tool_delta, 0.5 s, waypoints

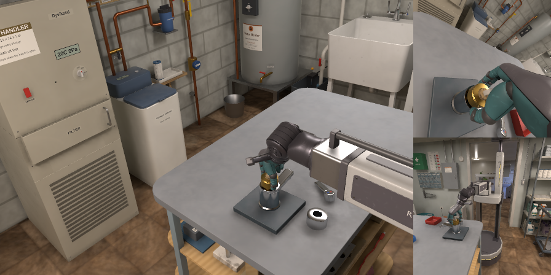R 127 681 844, 6 100 -1, -15 1 99, 54, tips 15 13 122, 24 82 123, 6 82 123, -9 32 78, -18 32 70. Camera 1678, -5 53 85, 100 9 0

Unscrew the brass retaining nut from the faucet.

R500501499506500616495t500500500i500493500m501497500r500499498l500501502
